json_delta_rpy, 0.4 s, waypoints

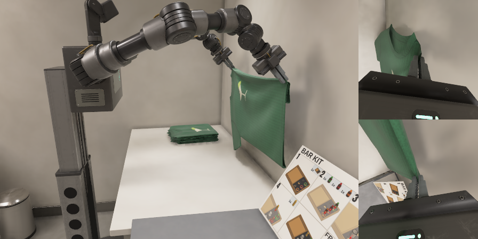R 803 -311 1348, 67 1 -74, 74 1 67, 4. L 795 318 1346, 67 1 -75, 75 0 67, 4. Base. Camera 315 -1234 1470, 9 96 -27, 100 -10 -2

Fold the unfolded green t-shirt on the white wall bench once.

{"right": {"position": {"x": -0.3, "y": -0.2, "z": 0.3}, "grip": 0.06}, "left": {"position": {"x": -0.2, "y": 0.1, "z": 0.6}, "grip": 0.00}}
